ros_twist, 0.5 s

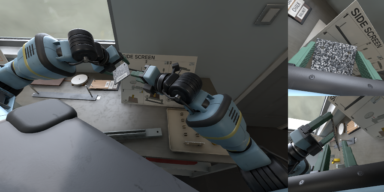R 462 229 278, 23 92 -31, 36 -38 -85, 26. L 504 356 255, 66 3 -75, 58 -65 49, 89. Base. Head 29 49. Camera 171 37 554, 58 32 -75, 48 -88 0

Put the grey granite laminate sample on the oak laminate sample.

right_twist: {linear: {x: -0.001, y: -0.004, z: 0.001}, angular: {x: 0.00, y: 0.00, z: 0.00}}
right_gripper: {position: 0.026}
left_twist: {linear: {x: -0.005, y: 0.200, z: -0.093}, angular: {x: 0.01, y: 0.33, z: 0.84}}
left_gripper: {position: 0.076}
cmd_vel: {linear: {x: 0.000, y: 0.000}, angular: {z: 0.000}}
head: {pan: 0.00, tilt: 0.00}
